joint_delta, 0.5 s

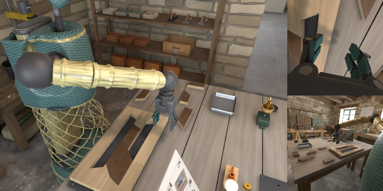R joints 134 46 41 105 -65 -71 -38, 722 -301 102, -1 -1 -100, 98 -18 0, 71. Torso joints 534. Camera 841 -1050 800, -23 78 -58, 96 27 -1

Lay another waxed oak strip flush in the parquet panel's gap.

R422359556404546530551500
